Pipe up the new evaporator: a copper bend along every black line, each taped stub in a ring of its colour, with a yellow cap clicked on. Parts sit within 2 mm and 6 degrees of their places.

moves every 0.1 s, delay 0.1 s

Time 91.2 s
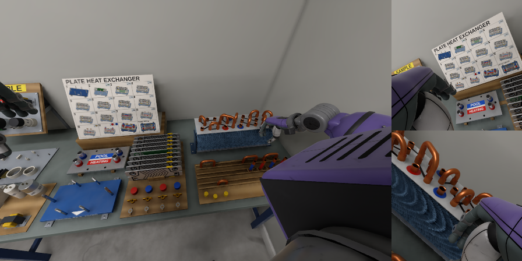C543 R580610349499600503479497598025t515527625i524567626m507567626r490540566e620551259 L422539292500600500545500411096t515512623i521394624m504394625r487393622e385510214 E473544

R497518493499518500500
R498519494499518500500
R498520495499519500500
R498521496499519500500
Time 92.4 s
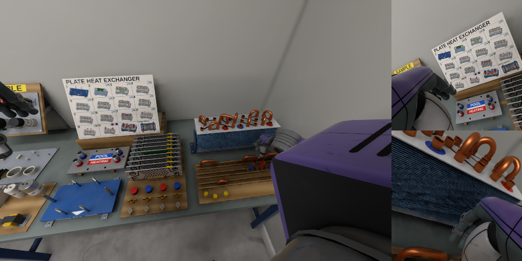C543 R578630346500600501526499596025t515527625i524567626m507567626r490540566e614565261 L422539292500600500545500411096t515512623i521394624m504394625r487393622e385510215 E473544

Re495510496
Re488524488
Re482532485
R500500500e479534485
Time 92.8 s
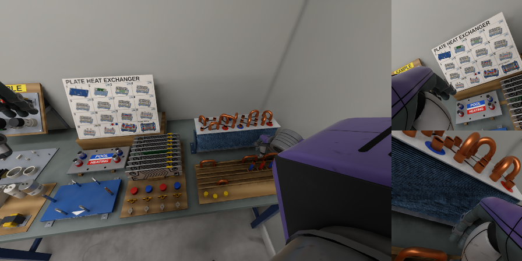C543 R578630346500600501526499596025t515527625i524567626m507567626r490540566e610573257 L422539292500600500545500411096t515512623i521394624m504394625r487393622e385510215 E473544

Re476533487
Re473532489
Re471530491
Re478521494
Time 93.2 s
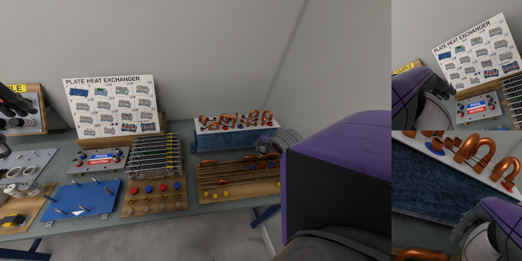C543 R578629346500600501526500596025t515527625i524567626m507567626r490540566e599587251 L422539292500600500545500411096t515512623i521394624m504394625r487393622e385510214 E473544

hold
R500500500
hold
hold
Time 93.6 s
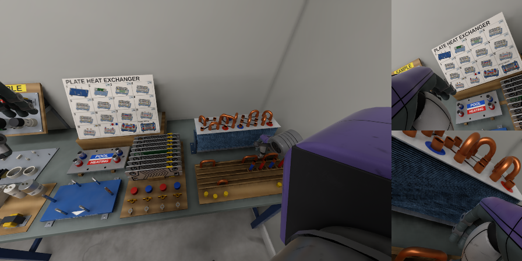C543 R578630346500600501526499596025t515527625i524567626m507567626r490540566e596589251 L422539292500600500545500411096t515512623i521394624m504394625r487393622e385510214 E473544

R500518501499500500500t500503500i500497500m500497500
R500533501t500506500i500494500m500494500
R500527500t500506500i500494500
R500513501t500506500i500493500m500494500
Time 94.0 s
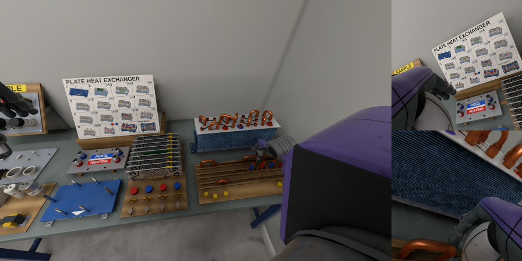C544 R578639346500600500526500596015t515532625i524562626m507562626r490540566e594591250 L422539292500600500545500411096t515512623i521394624m504394625r487393622e385510214 E473544

Rt500505500i500493500m500494500
R500502500t500505500i500493500m500494500
Rt500506499i500493499m500494499
Ri499497498m499498498r500500499
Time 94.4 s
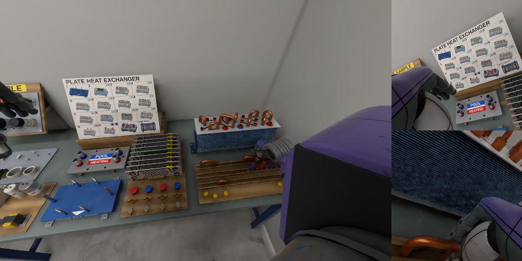C543 R578640346500600500526500596005t515535625i525555626m507557626r490540566e594591250 L422539292500600500545500411096t515512623i521394624m504394625r487393622e385510215 E473544

Rt501511496i498496498m499496497r500500498
Rt502516494i498495497m499494496r500500497
Rm500492497r500500497
Ri498492497r500500497
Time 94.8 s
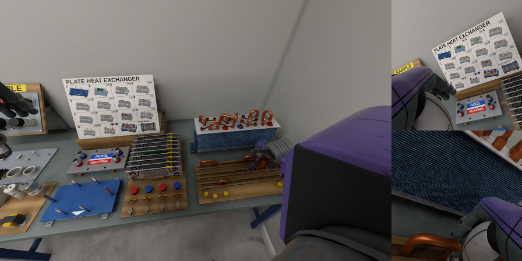C543 R578640346500600500526500596003t515538624i524555625m506557625r490540563e594591250 L422539292500600500545500411096t515512623i521394624m504394625r487393622e385510214 E473544

Rr500499498
Rm499493497r500499498
Rr500499498
Ri498494498r500499498
Rr500499498
hold
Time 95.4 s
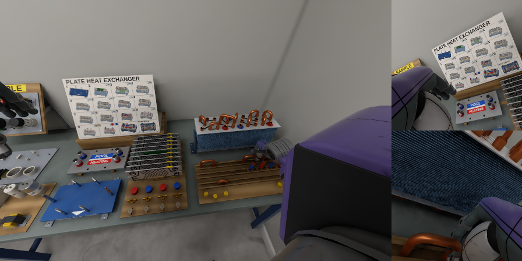C543 R578640346500600500526500596003t515538624i524555626m506557626r490538559e594591250 L422539292500600500545500411096t515512623i521394624m504394625r487393622e385510214 E473544

hold
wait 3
R499488501
R499474502500501500500
R500462505500504500500
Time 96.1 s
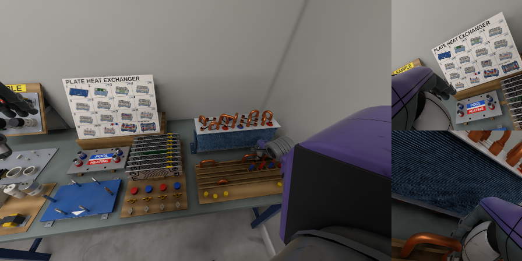C543 R578635346500600500527500596003t515538624i524555626m506557626r490538559e595591251 L422539292500600500545500411096t515512623i521394624m504394625r487393622e385510214 E473544

R501455508500507500500
R501450511501509500500
R500449512501510501500
R500450512501510501500e503490531
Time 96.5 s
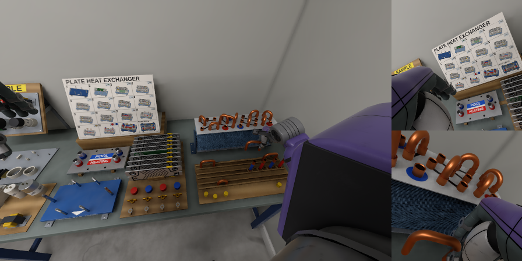C543 R578614351499600501539499592003t515538624i524555626m506557626r490538559e596589260 L422539292500600500545500411096t515512623i521394624m504394625r487393622e385510214 E473544

R501451512500510501500
R501450513501511500500
R501451515501511500500
R500454521501511501500
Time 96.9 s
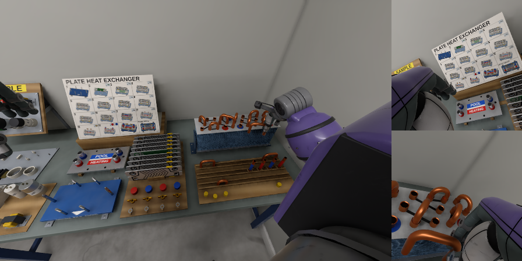C543 R578593357499600503553498585003t515538624i524555626m506557626r490538559e596582276 L422539292500600500545500411096t515512623i521394624m504394625r487393622e385510215 E473544

R500462528501510501500
R499476538501510500500
R499492545501510500500
R498512539501509500500
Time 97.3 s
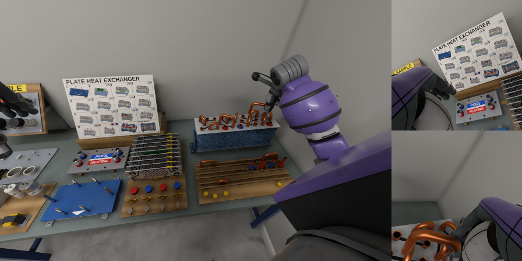C543 R578582372499600504566498575003t515538624i524555626m506557626r490538559e592573293 L422539292500600500545500411096t515512623i521394624m504394625r487393622e385510215 E473544

R498526528502507500500
R498529515
R499524504501501500500
R500514500
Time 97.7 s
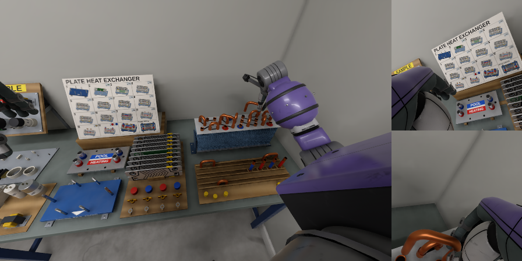C543 R578592380499600505571497571003t515538624i524555626m506557626r490538559e587576295 L422539292500600500545500411096t515512623i521394624m504394625r487393622e385510215 E473544

R500505500
hold
hold
R500501500501499500500
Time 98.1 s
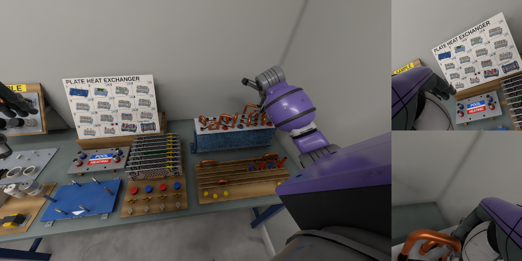C543 R578593380499600505571497571003t515538624i524555626m506557626r490538559e587576295 L422539292500600500545500411096t515512623i521394624m504394625r487393622e385510214 E473544

R500503499502496499500e508500494
R500504499503492498500
R500504499503493499500
R500503500
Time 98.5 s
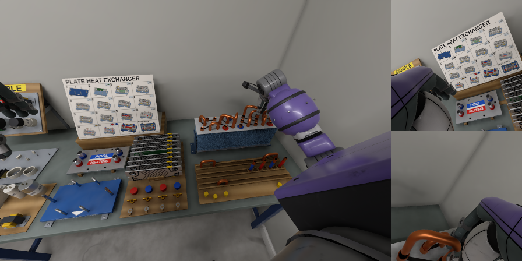C543 R578595379500600509565493576003t515538624i524555626m506557626r490538559e590576291 L422539292500600500545500411096t515512623i521394624m504394625r487393622e385510214 E473544

R499503500
R500504500
R500505500
R500505500
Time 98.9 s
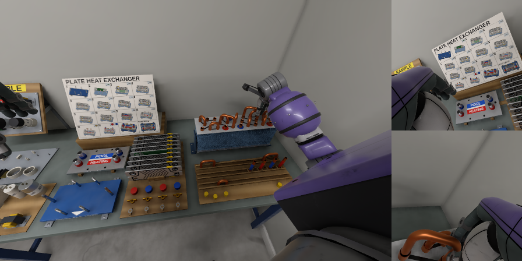C543 R578596379500600509564493576003t515538624i524555626m506557626r490538559e590577291 L422539292500600500545500411096t515512623i521394624m504394625r487393622e385510214 E473544

R500505500
R500504500
R500504500
R500503500
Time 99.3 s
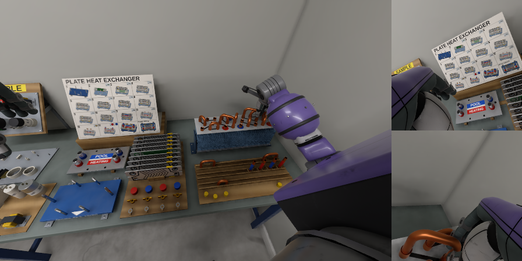C543 R578598379500600509564493576003t515538624i524555626m506557626r490538559e590578290 L422539292500600500545500411096t515512623i521394624m504394625r487393622e385510214 E473544

hold
hold
R500501500t501508497i499496498m500496498
Rt500501500i500499500m500499500
Rt500499500i500501500m500501500
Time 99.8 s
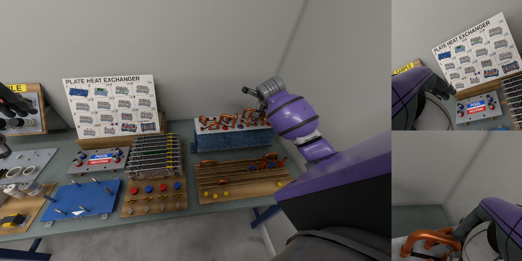C543 R578599379500600510564493576004t515537624i524556626m506557626r490538559e590578290 L422539292500600500545500411096t515512623i521394624m504394625r487393622e385510214 E473544

Rt500499500i500502500m500502500
Rt500498500i500502500m500502500
Rt500498500i500503500m500503500
Rt500493500i500509500m500508500r500501502
Rt500491500i500510500m500509500r500501504
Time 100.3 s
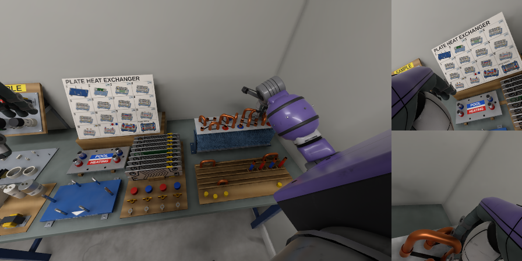C543 R578599379500600509564493576013t515534624i524561626m506562626r490538559e590578290 L422539292500600500545500411096t515512623i521394624m504394625r487393622e385510214 E473544

Rr500501505
Rr500501505
Ri500500499
hold
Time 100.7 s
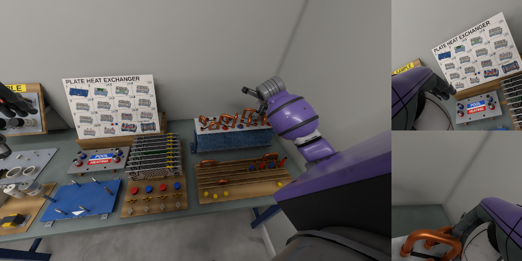C543 R578599379500600509564493576027t515526624i524568626m506568626r490540565e590578290 L422539292500600500545500411096t515512623i521394624m504394625r487393622e385510214 E473544

hold
hold
R500495499
R500483498500499500500
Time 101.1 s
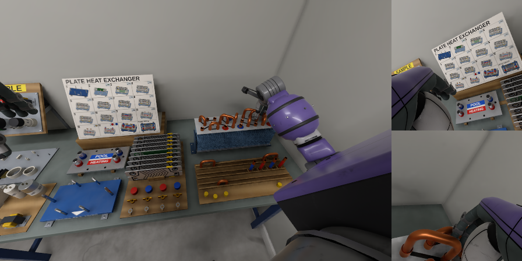C543 R578598379500600509564493576027t515526624i524567625m506568626r490540565e590578290 L422539292500600500545500411096t515512623i521394624m504394625r487393622e385510214 E473544

R497473492500497500500
R491471479499493500500
R484481466498489499500
R478500460498487499500
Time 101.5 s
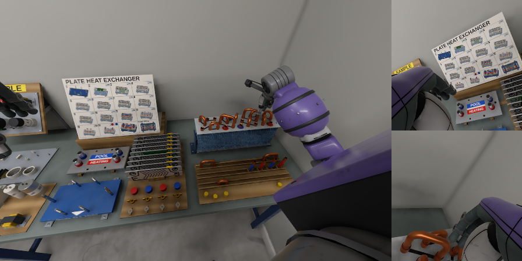C543 R574587371500600509557493582027t515526624i524567625m506568626r490540565e594576288 L422539292500600500545500411096t515512623i521394624m504394625r487393622e385510214 E473544

R474516459498486500500
R473524462498486500500
R471527463497486500500
R471528464497486500500e504511470
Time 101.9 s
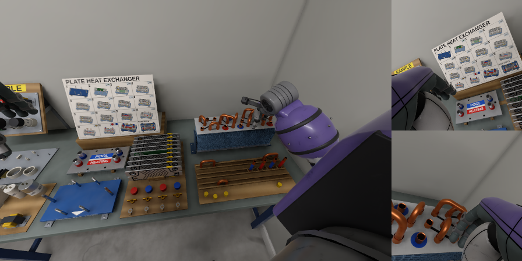C543 R562596354499600506538495592027t515526624i524567625m506568626r490540565e596583275 L422539292500600500545500411096t515512623i521394624m504394625r487393622e385510214 E473544

R471529464498485500500
R472529465498485500500
R472530465498485499500
R471528465498485499500
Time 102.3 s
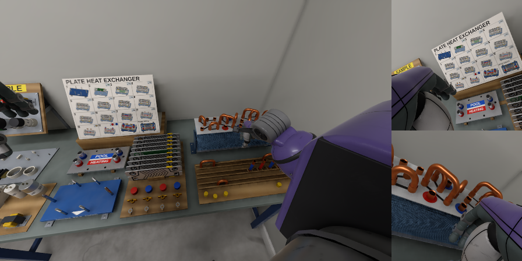C543 R550609339499600503517497599027t515526624i524567625m506568626r490540565e597587262 L422539292500600500545500411096t515512623i521394624m504394625r487393622e385510215 E473544

R471529465498486500500
R472529466498487500500
R473531466498487499500
R476531471499488499500e500502482
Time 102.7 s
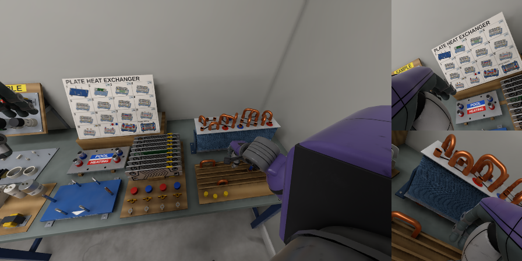C543 R538622323500600500496500600027t515526624i524567625m506568626r490540565e596589252 L422539292500600500545500411096t515512623i521394624m504394625r487393622e385510215 E473544

R481531477499491500500e500501485
R489528486499495500500
R497519496
R500510499
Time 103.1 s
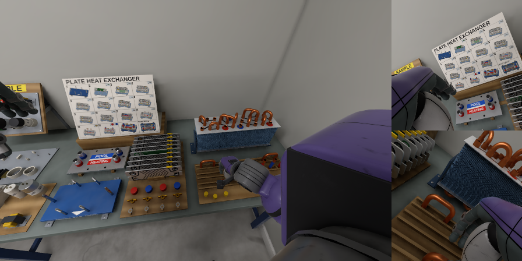C543 R532633317501600499487501599027t515526624i524567625m506568626r490540565e595590247 L422539292500600500545500411096t515512623i521394624m504394625r487393622e385510215 E473544

hold
hold
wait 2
R499511501500500501500t500504500i500497500m501495499
R499520501t500505500i500496500m501494499
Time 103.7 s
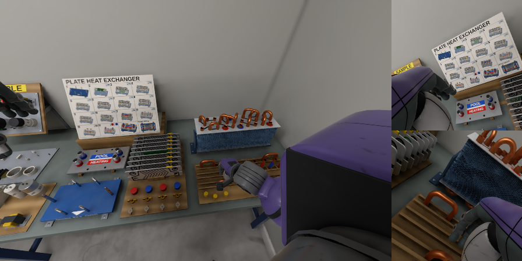C543 R532634317500600500487500599026t515526624i524567625m506568626r490540565e595590246 L422539292500600500545500411096t515512623i521394624m504394625r487393622e385510214 E473544

R499516500
R500507500t500504500i500496500m500495500
R500502500t500503500i500496500
Rt500504500i500496500m500496500
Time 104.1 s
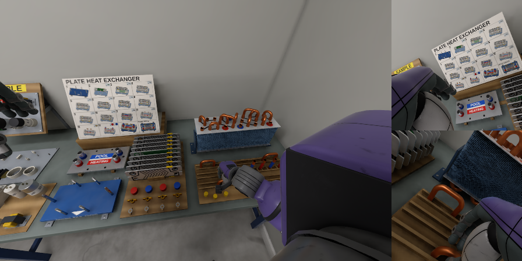C543 R532640317500600499487501599015t515532624i524562625m507561625r490540565e594591245 L422539292500600500545500411096t515512623i521394624m504394625r487393622e385510215 E473544

Rt500504500i500496500m500495500
Rt500504500i500496500m500495500
Rt500499500i500496500m500501500
Rt500504499i499500500m500498499
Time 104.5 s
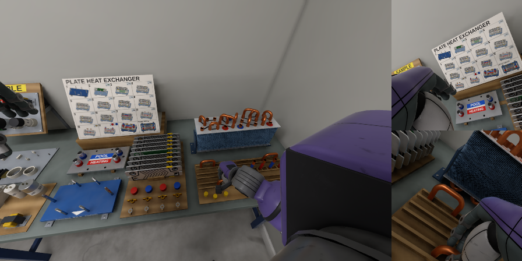C543 R532640317500600499487500599010t515533625i524558625m507558626r490540565e594591245 L422539292500600500545500411096t515512623i521394624m504394625r487393622e385510214 E473544

R500499500t501509497i499499499m499496498r500501499
R500488503t501513496i499497498m499494497r500500497
R499475507i499495498
R497465516r500500497
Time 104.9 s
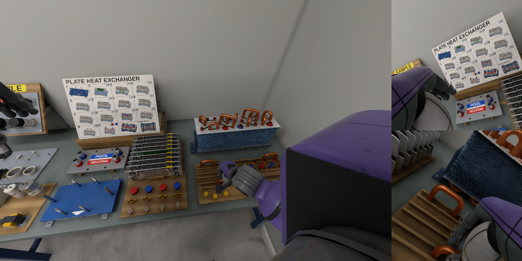C543 R532636318500600499487501599008t515535624i524559625m506558625r490540563e595591247 L422539292500600500545500411096t515512623i521394624m504394625r487393622e385510215 E473544

R496459525r500500497
R494458531501500500500
R494459533t500510497r500500497e491498544
R494459533501500500500e490495545
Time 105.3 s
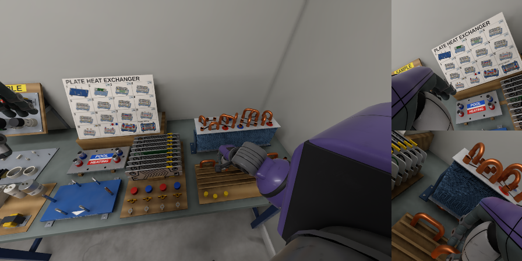C543 R530619329500600500487499599008t515535624i523559625m506558625r490540560e592591264 L422539292500600500545500411096t515512623i521394624m504394625r487393622e385510214 E473544

R494460533e487494544
R494460534501500500500r500501498
R494459535
R494459535502500501500
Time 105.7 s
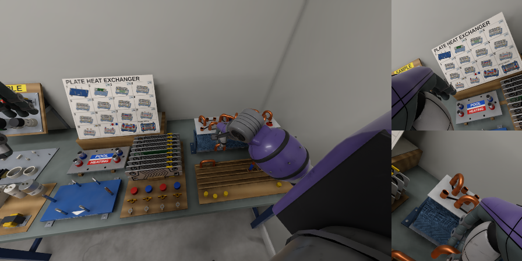C543 R527602343500600502487498599008t515535624i523559625m506558625r490541557e585587283 L422539292500600500545500411096t515512623i521394624m504394625r487393622e385510215 E473544

R493461536r500501499
R493466538
R493471542501500500500
R492481546502500500500m500495498r499501499
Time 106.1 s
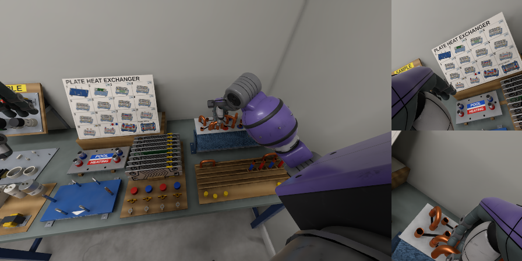C543 R525586360499600503488497599008t515535624i523559625m506558625r490542556e576580299 L422539292500600500545500411096t515512623i521394624m504394625r487393622e385510215 E473544

R492492548
R493511541502500500500
R495526530
R498529516
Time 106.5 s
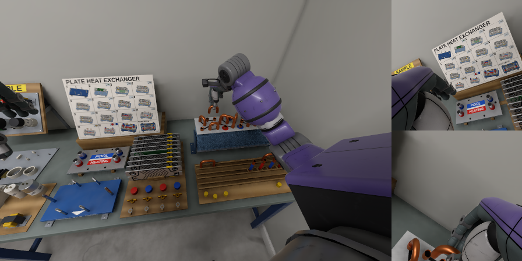C544 R522586379500600504487496599008t515535624i523559625m506558625r489543555e569577305 L422539292500600500545500411096t515512623i521394624m504394625r487393622e385510214 E473544

R500524505
R500514500
R499505499
hold
